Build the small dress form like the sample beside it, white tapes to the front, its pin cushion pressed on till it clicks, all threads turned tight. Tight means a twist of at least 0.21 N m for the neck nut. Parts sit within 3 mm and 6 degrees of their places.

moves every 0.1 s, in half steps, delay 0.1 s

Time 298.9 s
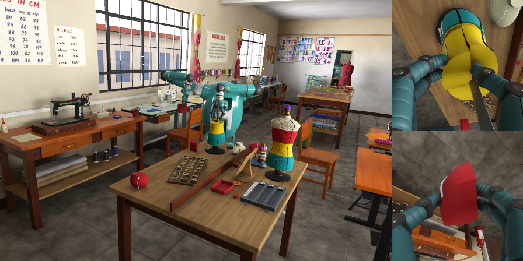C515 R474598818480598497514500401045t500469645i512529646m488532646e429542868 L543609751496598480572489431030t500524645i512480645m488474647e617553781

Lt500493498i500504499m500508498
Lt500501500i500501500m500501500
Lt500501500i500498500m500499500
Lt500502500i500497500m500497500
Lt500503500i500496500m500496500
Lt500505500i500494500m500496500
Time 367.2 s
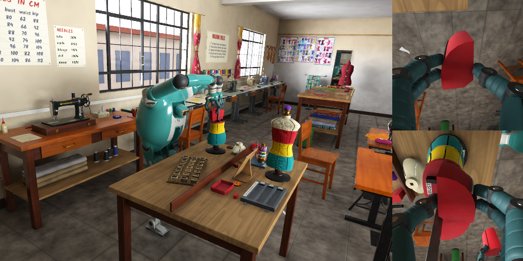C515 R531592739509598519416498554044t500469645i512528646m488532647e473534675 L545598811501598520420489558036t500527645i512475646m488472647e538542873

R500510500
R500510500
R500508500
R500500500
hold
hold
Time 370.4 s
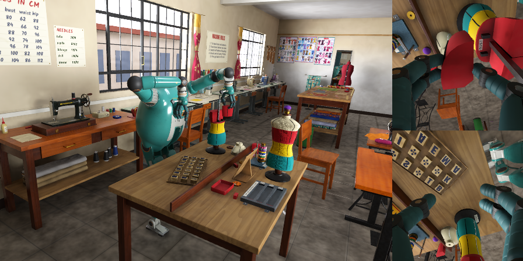C515 R475595683504600504444499583060t500461646i512538646m488538647e408538649 L553577719507598518435491576036t500527645i512475646m488472647e538531781

R430516440494514506500 L436528533e519492538
R445512452496512505500 L465526538
R466508467498508504500 L487522536
R482504483 L499512524
hold
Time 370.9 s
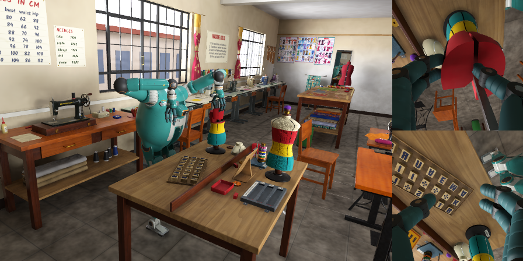C515 R460598670501600500453500588060t500461646i512538646m488538647e388542653 L541584727507598517435491576036t500527645i512475646m488472647e543528791

hold
hold
L500500500
R500500500
L500502504
L500504507
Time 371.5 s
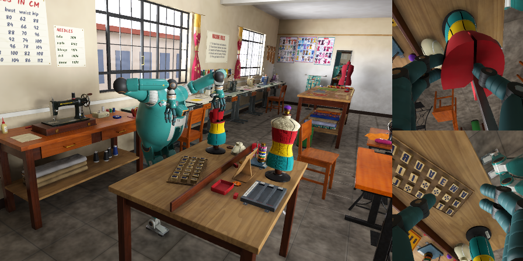C515 R460598670500600500453500588060t500461646i512538646m488538647e387542653 L541585728507598518435491576036t500527645i512475646m488472647e543529792

L501504509
L501504509
L501504509
L501504509
L502506508
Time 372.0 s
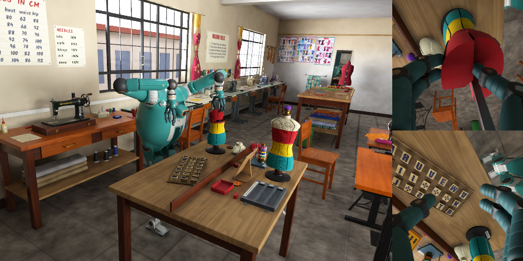C515 R460598669500600500453500588060t500461646i512538646m488538647e387542653 L541586730507598517435491575036t500527645i512475646m488472647e545529794

L501506506
L500508504
L501508502
L500506500
hold
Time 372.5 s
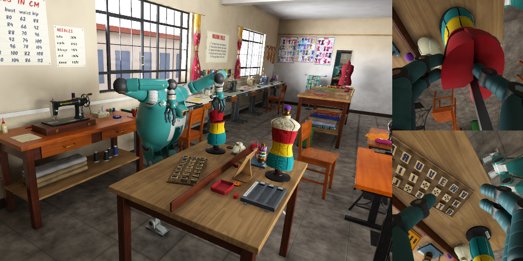C515 R460598669500600500453500588060t500461646i512538646m488538647e387542653 L541588731507598518435491576036t500527645i512475646m488472647e546530795

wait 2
Lt500492498i500506498m500509498
Lt500499500i500501500m500501500
Lt500501500i500499500m500499500
Lt500502500i500497500m500497500
Lt500504500i500496500m500497500
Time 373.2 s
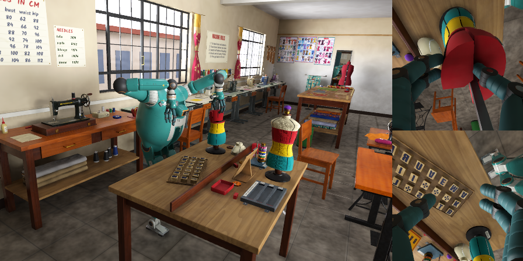C515 R460598669500600500453500588060t500461646i512538646m488538647e387542653 L541588731506598518435491576039t500529645i512474646m488470647e546530795

Lt500505500i500494500m500496500
Lt500505500m500498500
Lt500504500
Lt500501500
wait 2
L496482498
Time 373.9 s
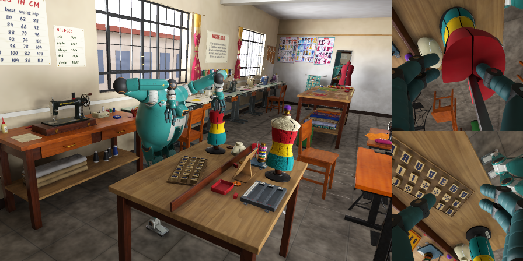C515 R460598669500600500453500588060t500461646i512538646m488538647e387542653 L541588731507598518435491576050t500534645i512468646m488467647e546530795

L491462496500502500500t500504500i500495500m500496499
L475452509498514501500t500506500i500494500m500494499
L457452526498528501500m500495500e491468527
L438452548497546502500e495466545
L425456565495560503500e500470561
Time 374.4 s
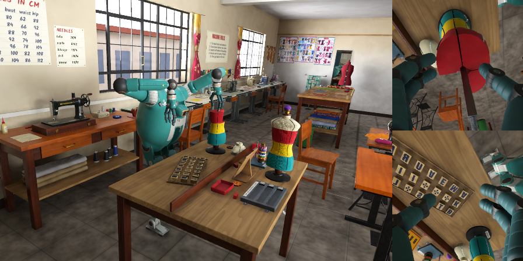C515 R460598669500600500453500588060t500461646i512538646m488538647e387542653 L536579733508598516443491582059t500539645i512463646m488463646e544525798

L434472588496568505500
L454484604497574507500
L484508611498582508500
L512526610498588508500
L532540609500584507500e519554634
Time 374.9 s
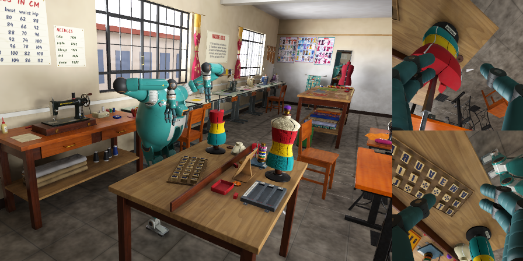C515 R460598669500600500453500588060t500461646i512538646m488538647e387542653 L522573757511599505506495600061t500540645i512462646m488461647e548523821

L543546608500578507500e502558637
L547548603502572508500e485554636
L549550599504570507500
L551550598503568505500
L548550597503568505500
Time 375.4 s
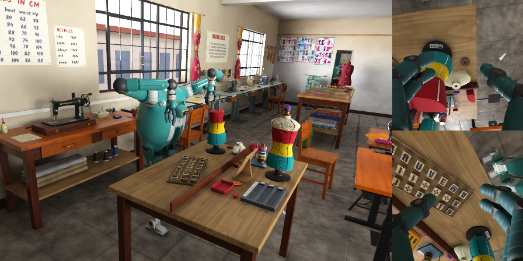C515 R460598670500600500453500588060t500461646i512538646m488538647e387542653 L533585785505600498571498571061t500540645i512462646m488461647e547538858

L547546591503564505500
L540540581505556504500
L532530560504544502500
L521520538503530501500
L510510520502516499500
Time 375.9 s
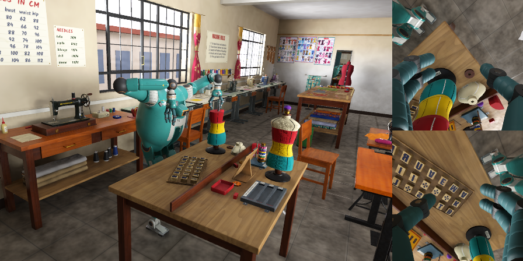C515 R460598670500600500453500588060t500461646i512538646m488538647e387542653 L544597808499600499597501525061t500540645i512462646m488461647e530543882

hold
L500500500
hold
hold
B499501498
B497504494
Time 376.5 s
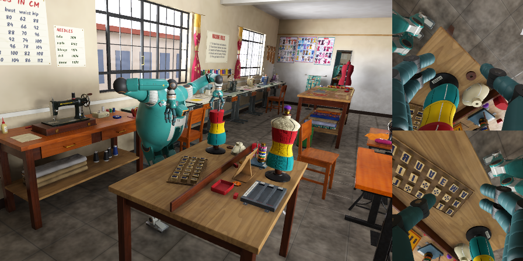C515 R460598669500600500453500588060t500461646i512538646m488538647e387542653 L545598811500600500598500518061t500540645i512462646m488461647e528543883

B495507489
B493510485
B491512481
B490515476
B488518472
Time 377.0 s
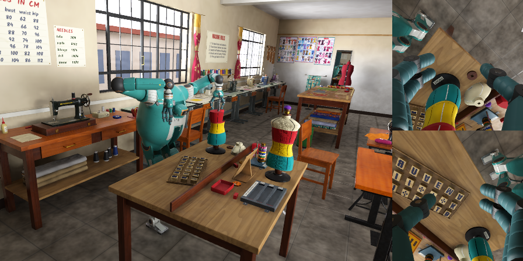C515 R454598675500600500458500591060t500461646i512538646m488538647e381542661 L547598811500600500599500513061t500540645i512462646m488461647e532543884

B486520468
B485522464
B483525460
B481528457
B480530454
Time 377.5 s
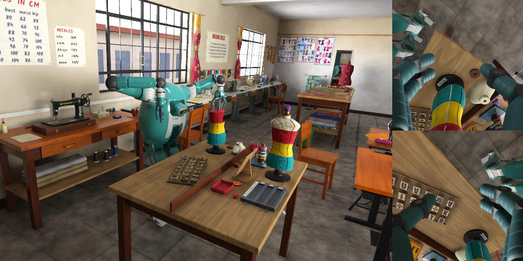C515 R439598688500600500471500596060t500461646i512538646m488538647e366542683 L550598811500600500600500499061t500540645i512462646m488461647e545543885

B479531451
B478533448
B477535446
B477536444
B476538442
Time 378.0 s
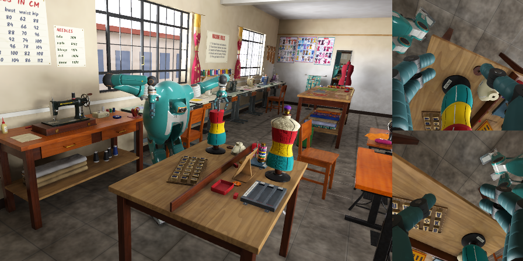C515 R422598712500600500490500599060t500461646i512538646m488538647e350542720 L554598811500600500598500480061t500540645i512462646m488461647e564543885

B475538440
B474540438
B474541437
B474541437
B473541435
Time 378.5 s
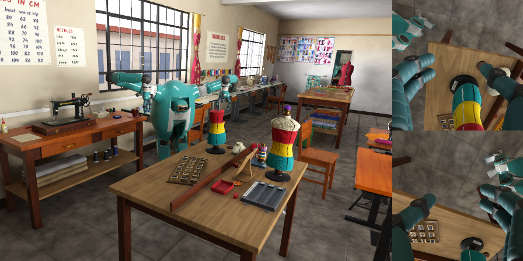C515 R409598743500600500513500599060t500461646i512538646m488538647e340542767 L560598810500600500591500458061t500540645i512462646m488461647e586543879

B473541436
B473542435
B474541437
B474540437
B474540438
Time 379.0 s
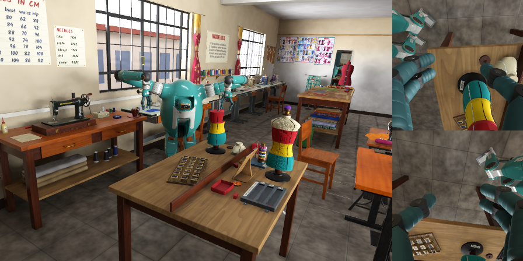C515 R402598779500600499536500593060t500461646i512538646m488538647e341542819 L565598807500600500578500437061t500540645i512462646m488461647e607543868

B475539440
B475539440
B476537442
B477535445
B478534447
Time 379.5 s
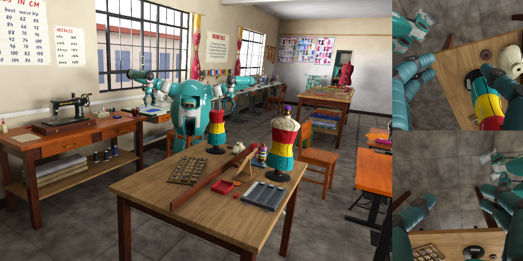C515 R405598813500600499556500583060t500461646i512538646m488538647e354542865 L569598803500600500562500421061t500540645i512462646m488461647e624543853

B479532450
B480530453
B481528456
B483525460
B484523463
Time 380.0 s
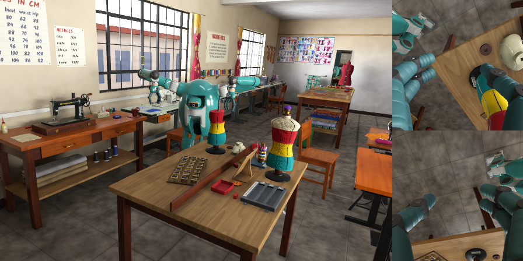C515 R412598838500600499570500571060t500461646i512538646m488538647e372542901 L572598799500600500547500411061t500540645i512462646m488461647e635543838

B485521467
B487518471
B489516475
B491513479
B493510484
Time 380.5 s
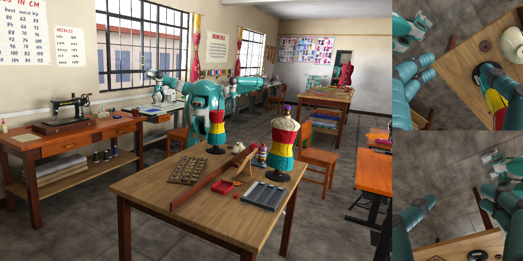C515 R418598854500600500578500562060t500461646i512538646m488538647e387542921 L573598797500600500536500407061t500540645i512462646m488461647e641543828

B495508488
B496505492
B498502496
hold
hold
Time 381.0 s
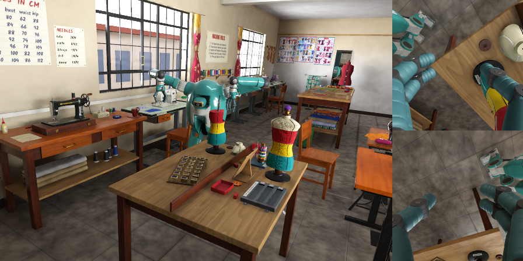C515 R421598858500600500580500560060t500461646i512538646m488538647e393542928 L573598796500600500533500406061t500540645i512462646m488461647e642543824

hold
hold
hold
hold
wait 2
B500502499
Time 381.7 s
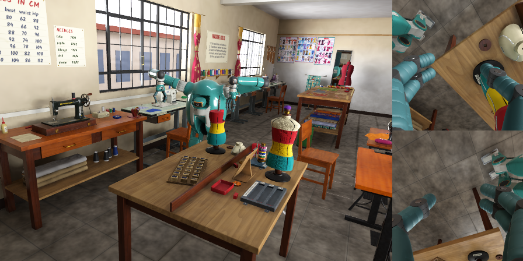C515 R420598858500600500580500560060t500461646i512538646m488538647e393542928 L573598796500600500533500406061t500540645i512462646m488461647e642543824

B499504497
B498507496
B498510494
B498512493
B497514491
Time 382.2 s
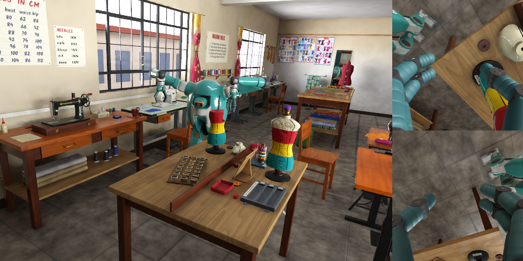C515 R423598859500600500581500559060t500461646i512538646m488538647e396542929 L575598795500600500532500405061t500540645i512462646m488461647e644543822

B497517490
B496520488
B496521487
B496523486
B495525485
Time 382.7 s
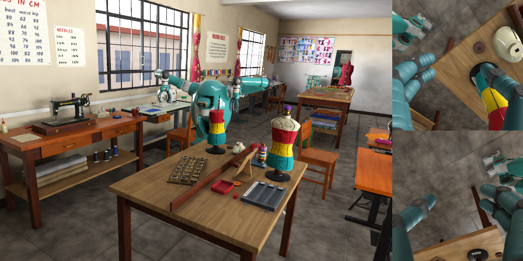C515 R431598861500600500583500556060t500461646i512538646m488538647e407542932 L580598791500600500528500404061t500540645i512462646m488461647e651543815

B495527483
B495529482
B494531481
B493533480
B494534480
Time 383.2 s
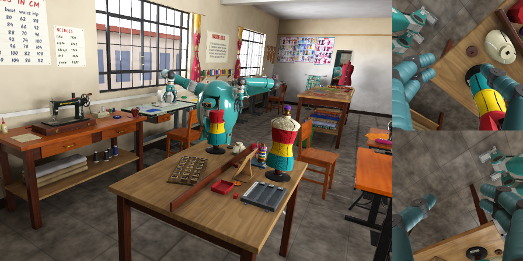C515 R444598864500600500587500550060t500461646i512538646m488538647e425542936 L588598784500600500522500402061t500540645i512462646m488461647e660543804

B494536479
B493537478
B493537477
B493538477
B493539477
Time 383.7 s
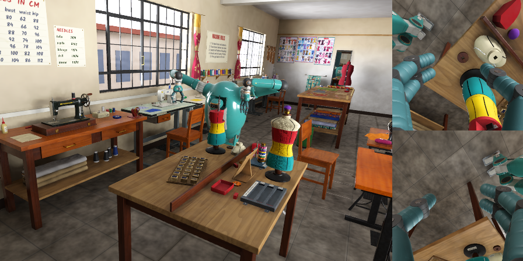C515 R461598866500600500590500543060t500461646i512538646m488538647e448542940 L599598774500600500514500401061t500540645i512462646m488461647e672543788

B493540476
B493540475
B493540476
B493540476
B493540476
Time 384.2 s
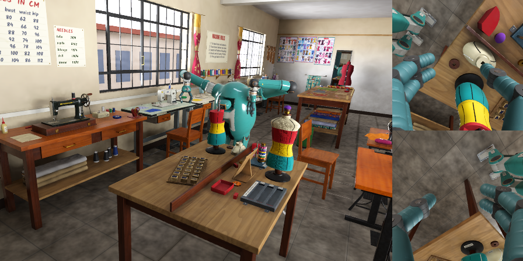C515 R480598866500600500594500534060t500461646i512538646m488538647e474542941 L609598763500600500505500400061t500540645i512462646m488461647e683543770

B492540475
B492539476
B493538477
B493538477
B493537477
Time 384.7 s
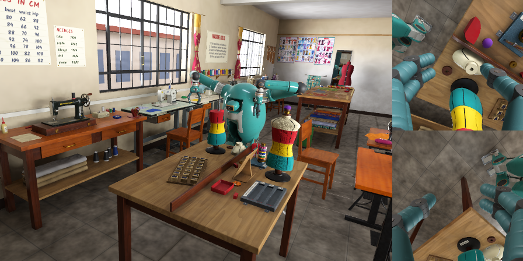C515 R499598866500600500597500526060t500461646i512538646m488538647e500542940 L618598751500600500495500400061t500540645i512462646m488461647e692543751

B494537478
B494535479
B494533480
B494532480
B494530482
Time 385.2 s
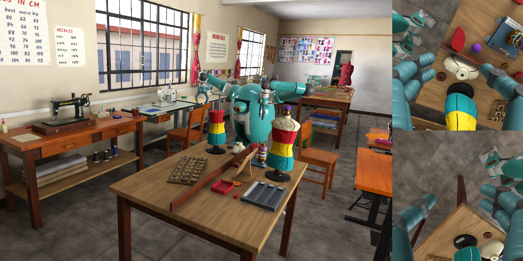C515 R516598863500600500598500518060t500461646i512538646m488538647e523542938 L625598738500600500487500401061t500540645i512462646m488461647e699543733

B494529483
B495527484
B496525484
B496523486
B496521488
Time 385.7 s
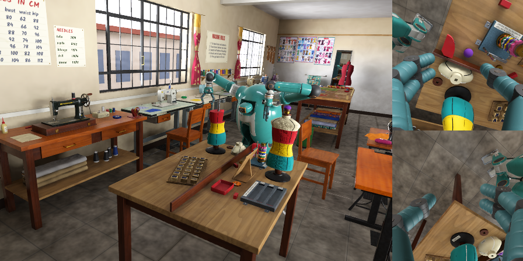C515 R530598860500600500599500511060t500461646i512538646m488538647e541542934 L630598729500600500481500402061t500540645i512462646m488461647e703543718

B496518489
B497516490
B497514491
B498511493
B498508495
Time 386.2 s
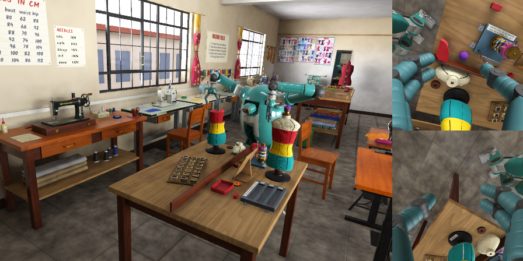C515 R538598858500600500600500507060t500461646i512538646m488538647e552542931 L633598723500600500477500403061t500540645i512462646m488461647e706543709

B499506496
B499504498
hold
hold
hold
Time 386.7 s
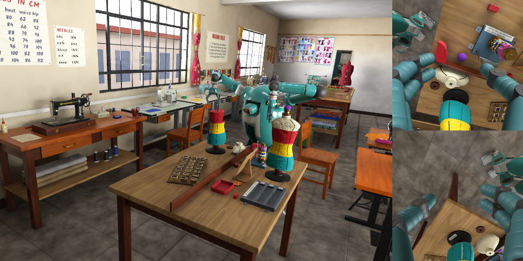C515 R540598857500600500600500506060t500461646i512538646m488538647e556542930 L633598721500600500476500403061t500540645i512462646m488461647e706543706

L494518508502502501500
L490540515503504502500
L486566524508508503500
L479584532509510504500
L476600539509512504500
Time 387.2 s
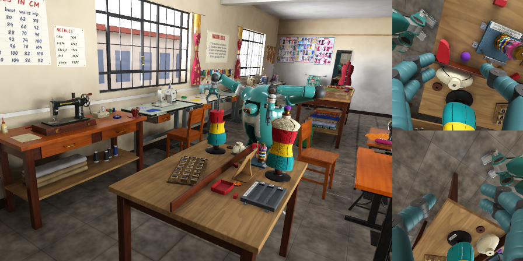C515 R540598857500600500600500506060t500461646i512538646m488538647e556542930 L631606724499600503473503404061t500540645i512462646m488461647e705545705

L475604541510512507500
L476600539510510507500
L478590536509510504500
L484568528508508503500
L489544517505504503500
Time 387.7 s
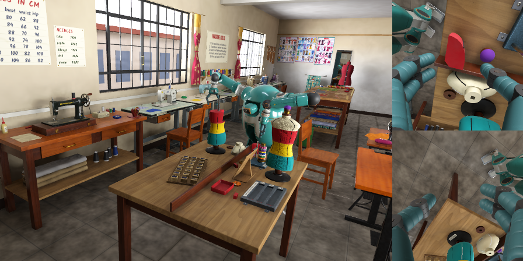C515 R540598857500600500600500506060t500461646i512538646m488538647e556542930 L625633735496599513462510408061t500540645i512462646m488461647e693555698

L494522508503502502500
hold
hold
hold
hold
L500516500e494502498
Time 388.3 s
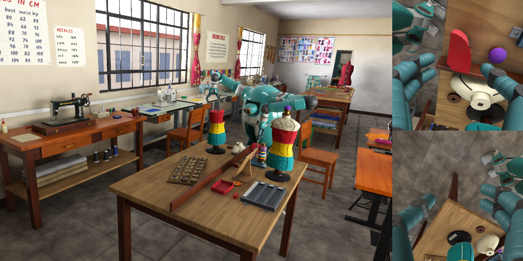C515 R540598857500600500600500506060t500461646i512538646m488538647e556542930 L624639737495599516460512409061t500540645i512462646m488461647e690559697

L499534502e489510495
L498542503
L498540503
L498538503
L499532504
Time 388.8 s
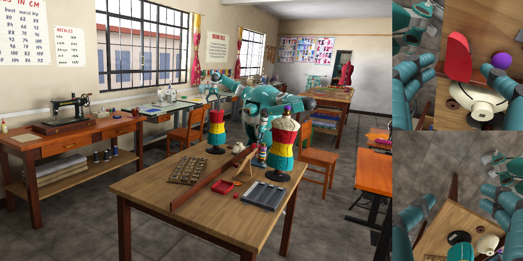C515 R540598857500600500600500506060t500461646i512538646m488538647e556543930 L623647738495599516460512409061t500540645i512462646m488461647e687562695

L501518503
L499506502
hold
L500500500t500496500i500504500m500504500
Lt500488500i500512500m500512500
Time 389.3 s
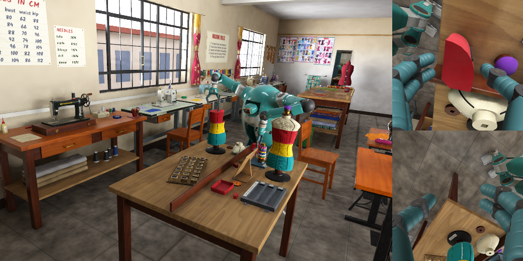C515 R540598857500600500600500506060t500461646i512538646m488538647e556543930 L623651738495599516460512409061t500540645i512462646m488461647e686565695

Lt500488500m500512500
Lt500488500i500512500m500512500
Lt500499500i500501500m500502500
Lt500494498i500503499m500505498
Lt500488496i500507498m500510497
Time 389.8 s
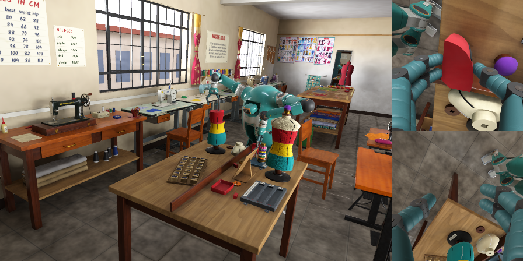C515 R540598857500600500600500506060t500461646i512538646m488538647e556543930 L623651738495599515460512409039t500529646i512474647m488472647e686565695

Lt500484495i500510497m500513496
Lt500486496
Lt500485495i500511497m500514496
L500498500t500485496
L500486500m500514497
